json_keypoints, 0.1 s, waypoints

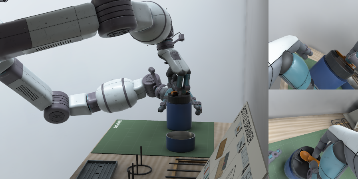R 806 76 140, -5 15 -99, 33 -93 -16, 1, tips 25 42 134, 27 70 135, 9 56 79. L 832 142 62, -23 -92 -33, -97 25 -2, 119, tips 22 14 152, 30 -130 153, 6 -130 155. Base. Camera 419 -1517 505, 14 97 -21, 99 -15 -2
{"right": {"points": [812.9, 58.3, 258.0, 802.9, 86.0, 141.2, 809.8, 66.2, 137.8], "thumb": [24.6, 41.6, 134.3], "index": [27.2, 70.4, 134.9], "middle": [8.5, 56.3, 78.8]}, "left": {"points": [859.1, 251.5, 102.2, 764.7, 158.7, 61.0, 899.4, 124.4, 64.0], "thumb": [21.6, 13.9, 151.8], "index": [29.7, -130.0, 153.4], "middle": [5.8, -129.8, 154.7]}, "base": [0.0, 0.0, 0.000]}

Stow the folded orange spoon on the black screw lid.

{"right": {"points": [812.9, 58.9, 258.1, 802.8, 85.7, 141.2, 809.3, 67.1, 138.0], "thumb": [26.1, 47.5, 131.9], "index": [28.1, 63.7, 131.4], "middle": [8.6, 56.4, 78.8]}, "left": {"points": [859.1, 251.5, 102.2, 764.7, 158.7, 61.0, 899.3, 124.4, 64.0], "thumb": [21.7, 13.6, 152.3], "index": [29.9, -128.9, 154.2], "middle": [5.8, -129.5, 154.7]}, "base": [0.1, 0.3, 0.000]}
